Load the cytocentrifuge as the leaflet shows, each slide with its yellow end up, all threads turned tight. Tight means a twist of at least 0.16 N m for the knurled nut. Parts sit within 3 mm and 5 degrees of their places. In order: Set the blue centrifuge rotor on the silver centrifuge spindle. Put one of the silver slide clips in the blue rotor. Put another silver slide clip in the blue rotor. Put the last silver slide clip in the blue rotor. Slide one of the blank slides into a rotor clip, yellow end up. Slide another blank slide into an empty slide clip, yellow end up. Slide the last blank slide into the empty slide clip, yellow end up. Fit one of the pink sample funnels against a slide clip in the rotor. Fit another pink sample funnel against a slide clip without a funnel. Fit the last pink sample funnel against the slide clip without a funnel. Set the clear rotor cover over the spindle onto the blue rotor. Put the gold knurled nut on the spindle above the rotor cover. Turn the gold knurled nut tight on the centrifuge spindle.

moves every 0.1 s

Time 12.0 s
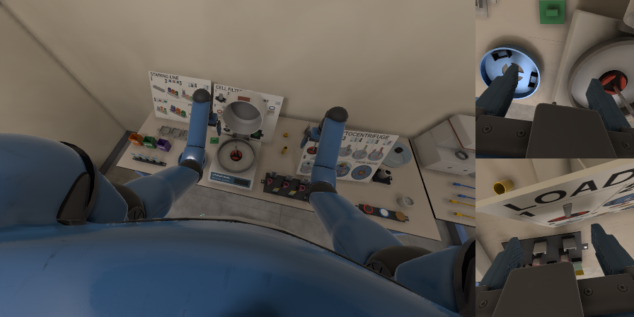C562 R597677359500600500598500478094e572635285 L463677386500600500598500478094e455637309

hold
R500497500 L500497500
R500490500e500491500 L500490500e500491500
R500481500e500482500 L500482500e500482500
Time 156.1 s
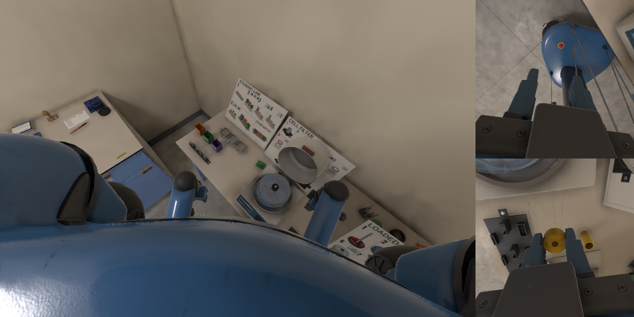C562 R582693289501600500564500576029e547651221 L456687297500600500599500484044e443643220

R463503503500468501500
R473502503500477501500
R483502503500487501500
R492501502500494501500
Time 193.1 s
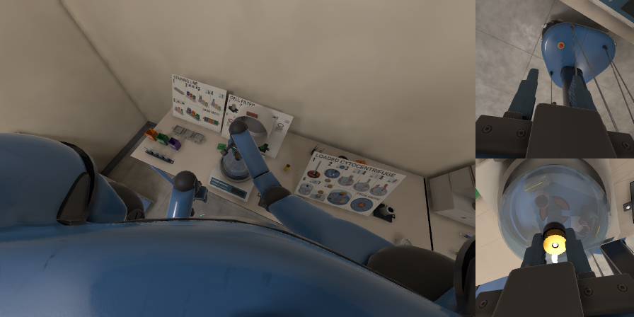C562 R501690356501600501580500440029e533636283 L456687297500600500599500484044e443643220

hold
hold
R500500500500507500500
R500500500500514500500
R500500500500517500500
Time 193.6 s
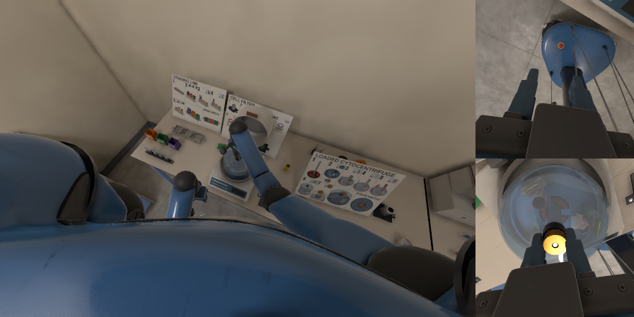C562 R501690356501600500571500430030e533636283 L456687297500600500599500484044e443643220

R500500500500518500500
R500500500500518500500
R500500500500517500500
R500500500500517500500
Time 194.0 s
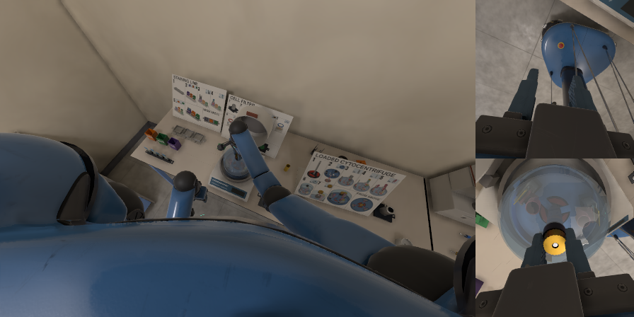C562 R501690356501600500550500414029e533636283 L456687297500600500599500484044e443643220

R500500500501516500500
R500500500501510500500
R500500500500504500500
hold
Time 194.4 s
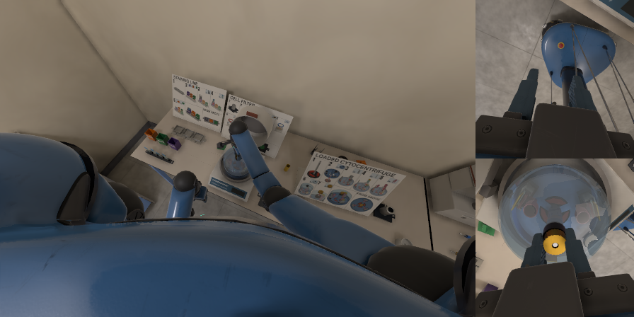C562 R501690356501600501540500409029e533636283 L456687297500600500599500484044e443643220

hold
R500500500500508500500
R500500500500514500500
R500500500500511500500
